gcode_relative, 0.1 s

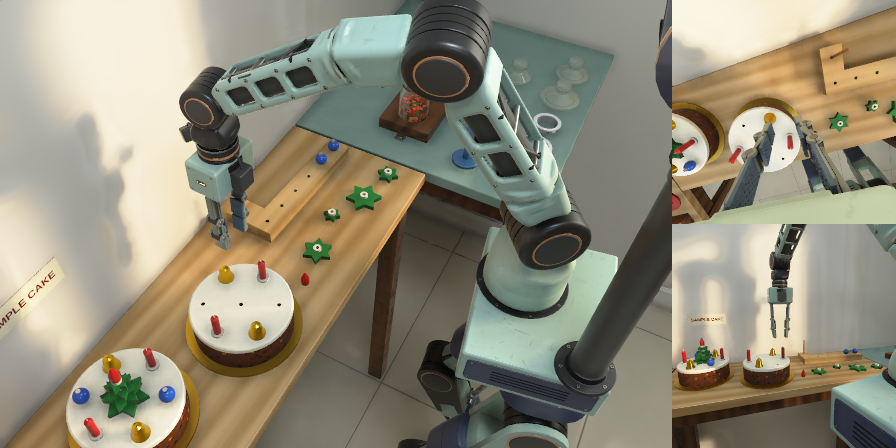R 522 65 161, 1 1 -100, -23 -97 -1, 37. Camera 130 708 1018, 20 -63 -75, -95 -31 1

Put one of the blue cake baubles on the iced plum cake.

G91 G1 X-3.2 Y-24.3 Z-2.0
